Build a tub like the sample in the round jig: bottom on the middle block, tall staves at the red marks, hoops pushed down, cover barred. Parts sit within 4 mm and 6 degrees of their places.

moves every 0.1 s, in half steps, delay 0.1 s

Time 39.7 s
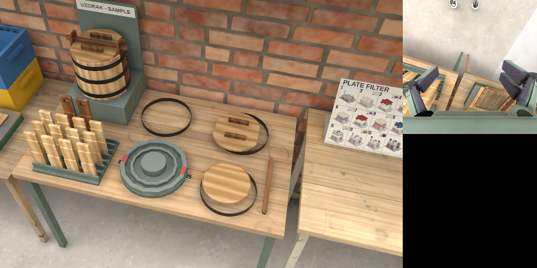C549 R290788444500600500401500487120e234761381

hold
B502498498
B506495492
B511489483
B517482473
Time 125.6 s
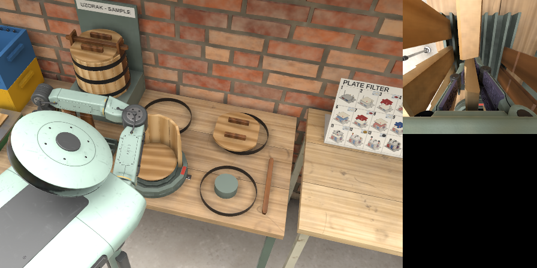C549 R361825518500600500524500597015e448776499

hold
hold
R500498500
R500484500
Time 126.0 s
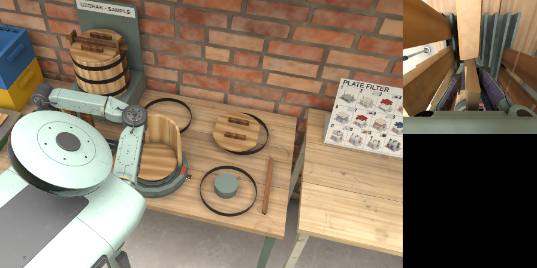C549 R361825518500600500524500597014e448776499

R500468500
R500448500
R500438500
R500442500
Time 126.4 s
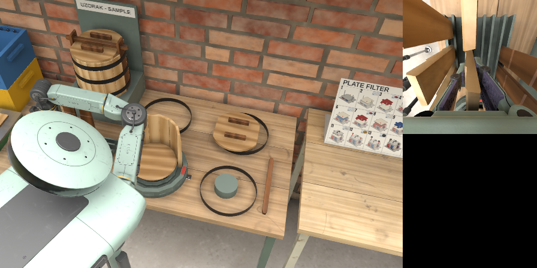C549 R361818518500600500524500597014e448773498

R500460500
R500478500
R500492500
R500498500
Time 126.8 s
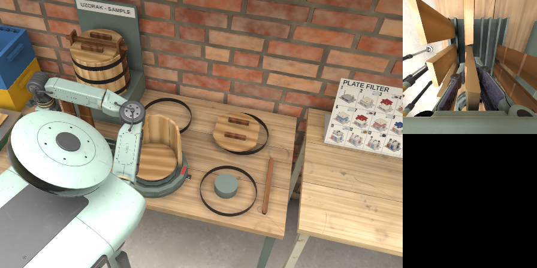C549 R361811518500600500524500597014e447768497

hold
hold
R523498493500494500500
R552494487500486500500
R582492482500478500500
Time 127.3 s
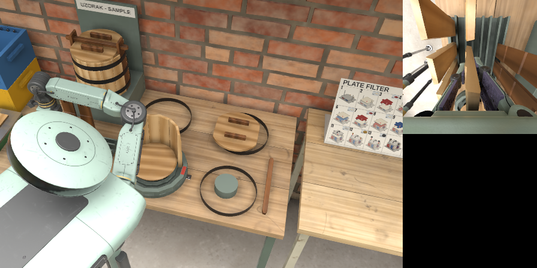C549 R363810517500600500521500598014e448768497

R600492478500474500500
R608492476499472498500e603488467
R610490474499470498500e602488460
R613490475499470498500e601498455
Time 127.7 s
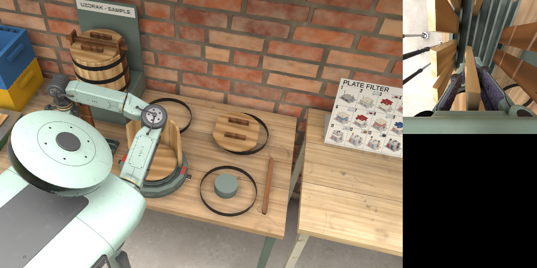C549 R384809512500600501502499600014e467768492

R610490474497470500500e599496447
R613490475497470500500e596488436
R611490473499470498500e592500435
R611492473499470498500e588500427
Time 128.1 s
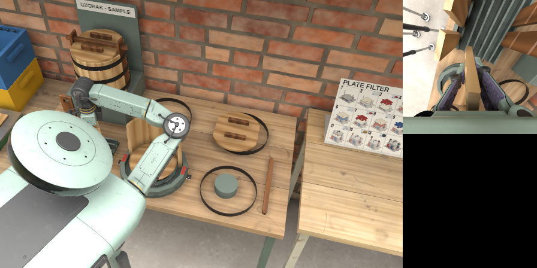C549 R406807507499600501481499598014e488767481

R611494476499470498500e584498420
R611494476499470498500e579490408
R611498473499470498500e574498405
R610498474499470498500e569500399
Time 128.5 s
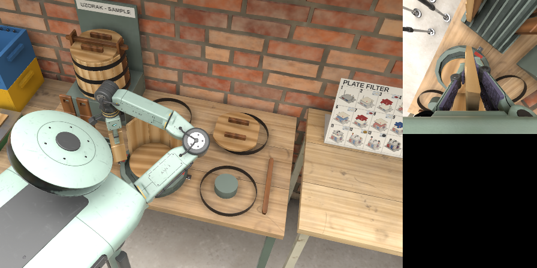C549 R428806502499600501461499592014e505767465

R613500475500470500500e562504394
R611500476500470500500e552502392
R610500474500470500500e542502393
R610500474499470498500e533494390
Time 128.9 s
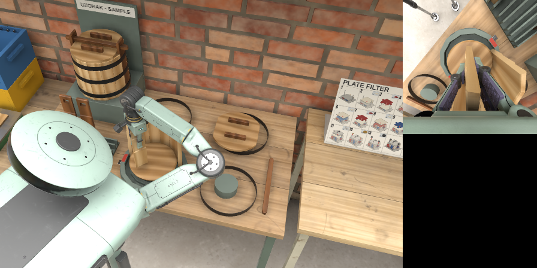C549 R451806496499600501443499582014e518768443

R611498473499470498500e524490390
R607500474500470500500e516496399
R601500474500472500500e512500406
R580504476500482500500e503494424
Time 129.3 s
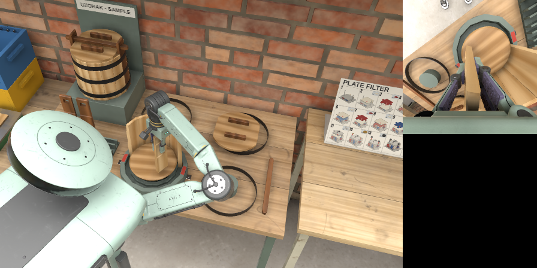C549 R473806491498600501426498568014e524767421

R550506481500492497500e498490449
R522514489500496497500
R507520496
R501518502
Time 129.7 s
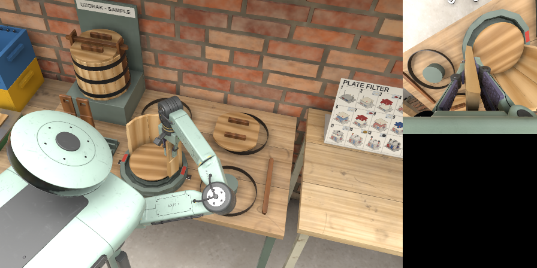C549 R482808487499600501422499563014e524767409

hold
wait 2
R500500500
R500502500
R500518503
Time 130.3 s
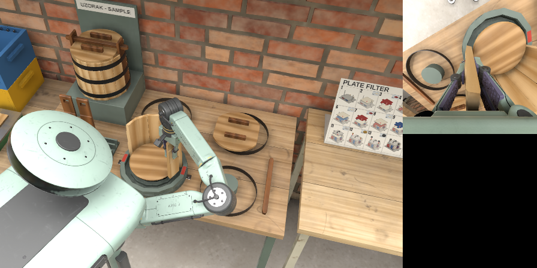C549 R482810487499600501422499563014e525768409

R500532506
R498538504
R497534503
R498532501
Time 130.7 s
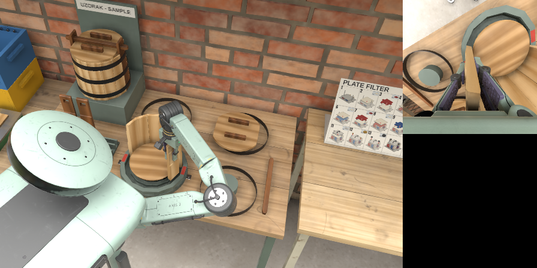C549 R482815488499600500422499563014e526771410

R498532501
R500532500
R500528500500500500515
R500516500
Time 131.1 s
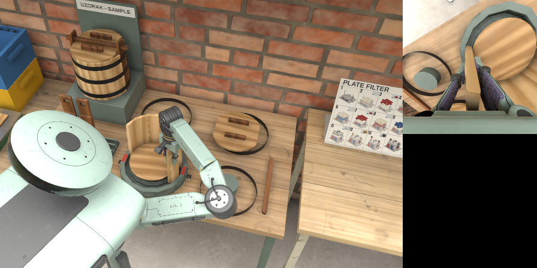C549 R482822488499600501422499563014e526774410

hold
hold
hold
hold
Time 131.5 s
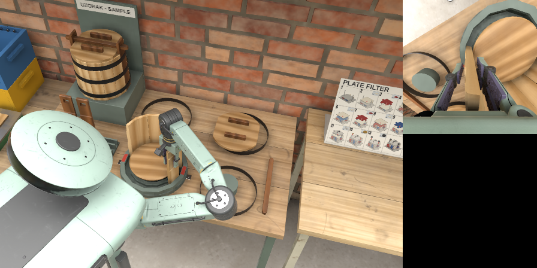C549 R482824488499600501422499563029e527775410

R500492500
R500456500
R500414500
R501388502
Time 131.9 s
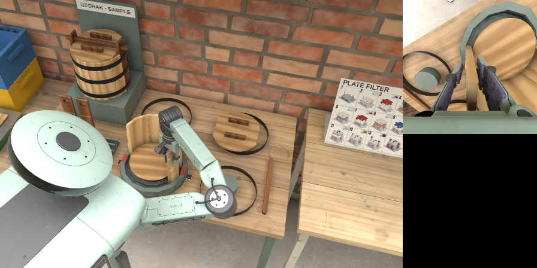C549 R482818488499600501422499563029e526773410

R500382500
R500400500e481448506
R496420501498500501503
R474454507498504501500
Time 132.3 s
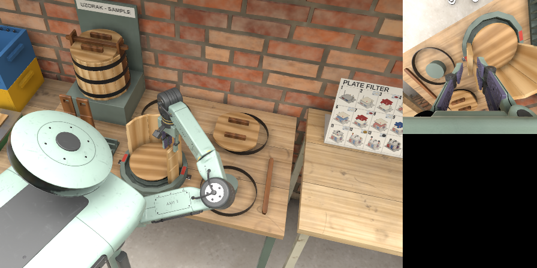C549 R482796488499600501422499563029e523763411

R448486513500508500500
R418504521500514500500
R397506525500522500500e479468565
R386504527500528500500e476478586
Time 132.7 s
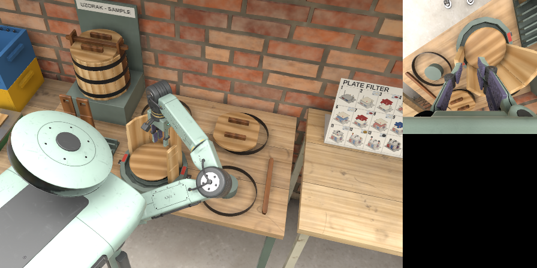C549 R470793491499600501427499568032e520756417

R384504528500528500500e477494602
R387506525500526500500e472502606
R387506525501526502500e463504608
R384506528500526503500e455506610
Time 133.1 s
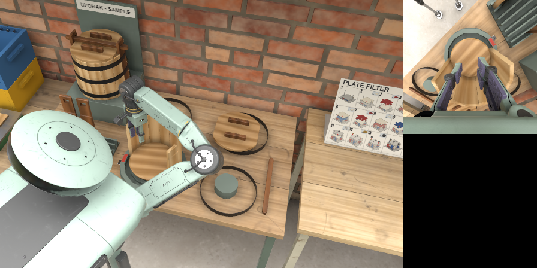C549 R447794497500600500441500581032e515753436

R387504528500526503500e446510609
R386504527501526502500e435504603
R387506525501528502500e429502595
R386504527500528500500e421500589
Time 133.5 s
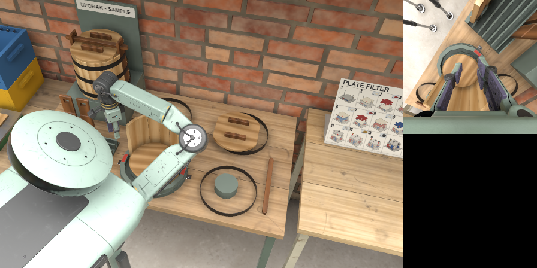C549 R424795502500600500457500590032e504754458

R387504528500526500500e414506587
R384506528501526502500e409508581
R386506527501528502500e405502568
R387506525501528502500e403512565
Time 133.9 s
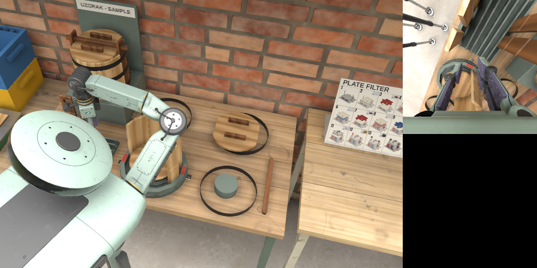C549 R400796508500600500476500597032e486754476

R389504527501526502500e399510555
R386506527501526502500e395502543
R387504528501526502500
R386504527501528502500
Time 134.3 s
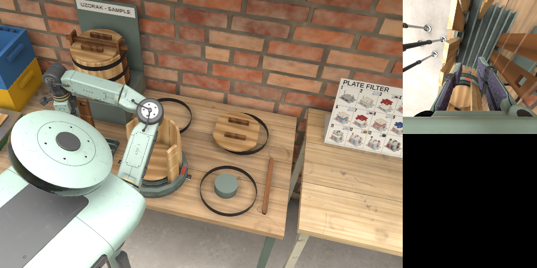C549 R377797513500600500494500600032e465755488

R387504528501528502500
R390504528501526502500
R390504528501526502500
R407504524501522502500
